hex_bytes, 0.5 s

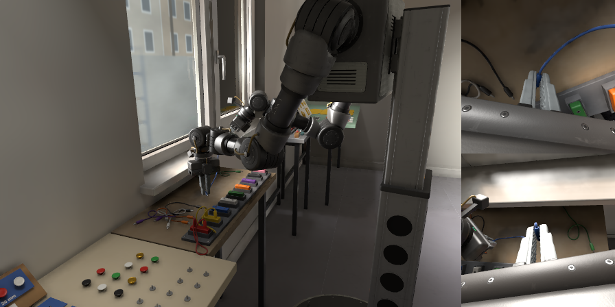R -33 296 1280, -66 73 15, 19 -3 98, 8. L -105 460 1114, 2 100 -5, 91 0 41, 8. Base. Camera 1235, -1 27 96, 100 2 0

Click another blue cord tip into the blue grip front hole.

7EE7F97F2800800800FFB72D8544568B9C376F8FF9800800800
